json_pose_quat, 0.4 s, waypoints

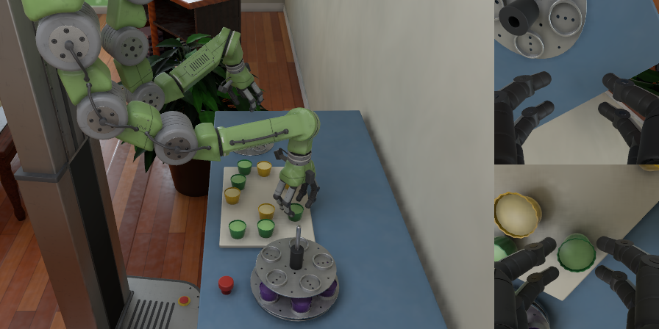R 529 -17 57, 0 0 -100, 71 70 0, 42, tips 19 -29 146, 18 29 147, -18 29 147, -18 -29 146. L 344 452 111, 21 27 -94, -79 61 0, 54, tips 19 35 147, 18 -35 147, -18 -34 147, -18 34 147. Base. Camera 518 -1054 919, -9 81 -58, 99 12 0
{"right": {"position": [0.529, -0.017, 0.057], "rotation": [0.002, -0.385, -0.923, 0.000], "gripper": 0.042, "thumb": [0.019, -0.029, 0.146], "index": [0.018, 0.029, 0.147], "middle": [-0.018, 0.029, 0.147], "ring": [-0.018, -0.029, 0.146]}, "left": {"position": [0.344, 0.452, 0.111], "rotation": [0.157, -0.434, 0.884, 0.076], "gripper": 0.054, "thumb": [0.019, 0.035, 0.147], "index": [0.018, -0.035, 0.147], "middle": [-0.018, -0.034, 0.147], "ring": [-0.018, 0.034, 0.147]}, "base": [0.000, 0.000, 0.000]}

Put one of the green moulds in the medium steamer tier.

{"right": {"position": [0.529, -0.016, 0.041], "rotation": [0.001, -0.386, -0.923, -0.001], "index": [0.018, 0.030, 0.147], "ring": [-0.018, -0.029, 0.147]}, "left": {"position": [0.343, 0.452, 0.111], "gripper": 0.053, "thumb": [0.019, 0.034, 0.147], "index": [0.018, -0.036, 0.147], "ring": [-0.018, 0.034, 0.146]}}
